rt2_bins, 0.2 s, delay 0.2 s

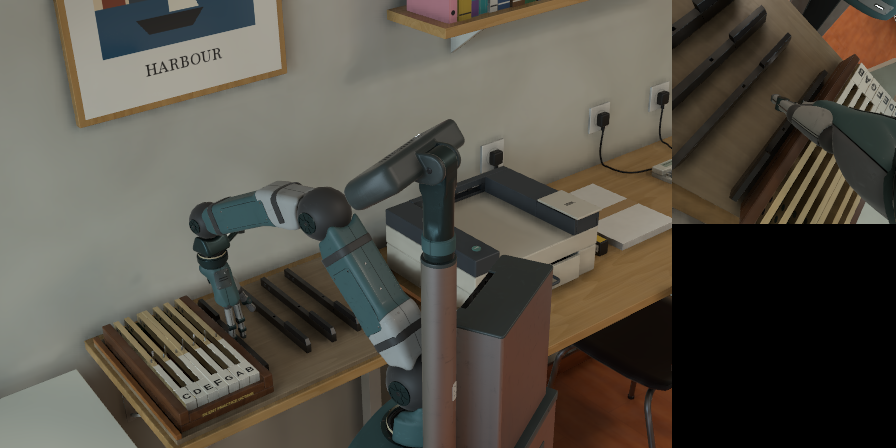R 613 -147 79, 52 -30 -80, -70 39 -60, 32, tips 69 88 87, 32 131 110, 5 140 115. Base. Camera -565 1290 1233, 46 -76 -47, -87 -49 -5

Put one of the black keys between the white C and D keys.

0 128 128 127 128 128 128 169 128 128 128 128 128 128 128 128 128 128 128 128
